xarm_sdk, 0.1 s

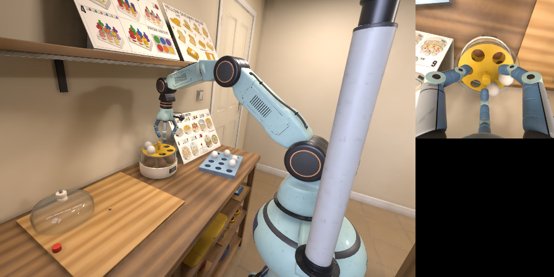R 633 -85 206, 3 0 -100, 40 92 2, 57, tips 0 -37 147, 32 18 146, -31 17 146. Base. Camera 21 619 540, 43 -83 -34, -87 -49 8
arm.set_servo_cartesian([632.5, -84.8, 205.8, 179.1, 1.6, 156.2])
arm.set_gripper_position(339)
arm.move_thumb(0.0, -36.9, 146.6)
arm.move_index(31.7, 18.0, 146.4)
arm.move_middle(-31.0, 17.5, 146.1)
base.move(0.0, 0.0, 0.0)

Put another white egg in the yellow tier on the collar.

arm.set_servo_cartesian([606.7, -131.9, 203.8, 179.4, 2.2, 156.2])
arm.set_gripper_position(342)
arm.move_thumb(0.0, -36.7, 146.6)
arm.move_index(32.6, 18.8, 146.5)
arm.move_middle(-31.1, 17.6, 146.1)
base.move(0.0, -0.2, 0.0)
